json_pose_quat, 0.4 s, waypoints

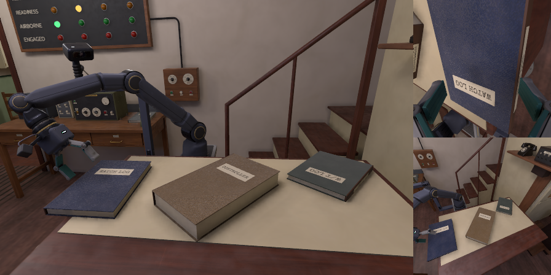R 481 -247 60, 0 57 -82, 0 -82 -57, 96. Camera 1030 183 371, -93 -13 -36, -13 99 -4
{"arm": {"position": [0.481, -0.247, 0.060], "rotation": [0.300, -0.954, -0.002, 0.001], "gripper": 0.096}}

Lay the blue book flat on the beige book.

{"arm": {"position": [0.481, -0.234, 0.012], "rotation": [0.375, -0.927, -0.001, 0.002]}}
